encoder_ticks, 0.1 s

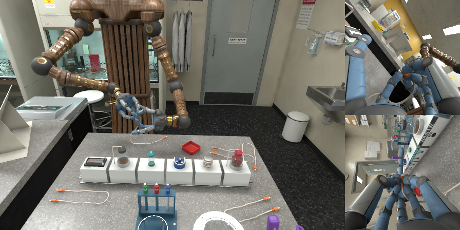R joints 23 70 -127 118 -27 -65 -32, 591 176 239, 73 61 -30, -61 39 -69, 11, tips 0 -16 179, 15 0 179, 0 15 180, -15 0 179. L joints 72 24 -71 78 120 -88 98, 620 182 232, 11 -99 11, 20 13 97, 6, tips 0 13 162, 115 0 177, 0 -13 162, -116 0 177. Torso joints 490. Base. Camera 1661 394 812, -88 0 -47, -1 100 2
2305,2843,601,3389,1740,1309,1681,11,0,-16,179,15,0,179,0,15,180,-15,0,179,2866,2325,1240,2937,3408,1046,3168,6,0,13,162,115,0,177,0,-13,162,-116,0,177,490,0,0,2048

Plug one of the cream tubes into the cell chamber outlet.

2305,2843,601,3389,1739,1309,1682,0,0,-10,179,14,0,179,0,14,179,-14,0,179,2866,2324,1240,2937,3408,1045,3168,0,0,4,155,116,0,177,0,-1,153,-115,0,177,490,0,0,2048
